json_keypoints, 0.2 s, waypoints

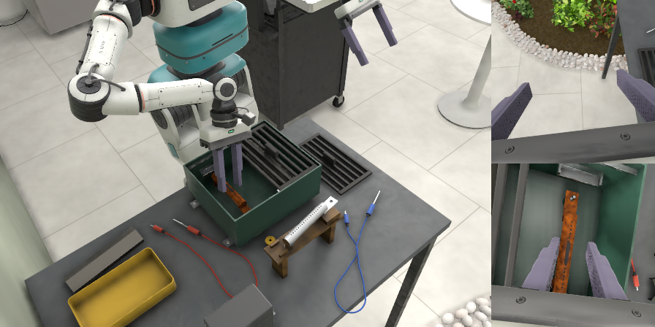R 445 -273 855, 29 -28 -92, -10 -96 26, 40. L 482 303 991, 67 -2 -74, -3 -100 0, 128. Base. Camera 1049 -707 1718, -53 43 -73, 69 72 -7
{"right": {"points": [410.3, -239.0, 965.4, 447.8, -243.8, 847.6, 441.5, -301.5, 863.3]}, "left": {"points": [402.2, 305.4, 1080.6, 480.1, 229.0, 991.3, 484.5, 376.9, 991.2]}, "base": [0.0, 0.0, 0.000]}

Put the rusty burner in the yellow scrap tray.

{"right": {"points": [411.0, -238.8, 952.0, 448.4, -243.6, 834.1, 442.2, -301.4, 849.9]}, "left": {"points": [402.3, 305.4, 1080.6, 480.1, 229.0, 991.2, 484.5, 376.9, 991.1]}}
